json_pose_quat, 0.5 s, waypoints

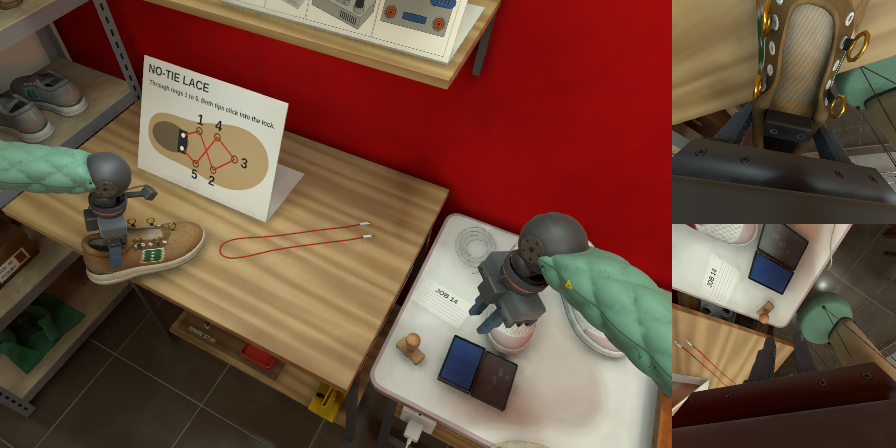R 569 -431 196, -11 23 -97, -90 -44 0, 24. L 610 339 87, -20 23 -95, -75 -66 0, 78. Base. Camera 152 -287 928, 60 16 -79, 24 -97 -1
{"right": {"position": [0.569, -0.431, 0.196], "rotation": [0.071, -0.842, 0.523, 0.111], "gripper": 0.024}, "left": {"position": [0.610, 0.339, 0.087], "rotation": [0.065, -0.900, 0.408, 0.140], "gripper": 0.078}, "base": [0.000, 0.000, 0.000]}

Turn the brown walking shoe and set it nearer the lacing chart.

{"right": {"position": [0.570, -0.431, 0.196], "rotation": [0.067, -0.844, 0.521, 0.110]}, "left": {"position": [0.627, 0.289, 0.087], "rotation": [0.024, -0.975, 0.160, 0.154], "gripper": 0.073}, "base": [0.000, 0.000, 0.001]}
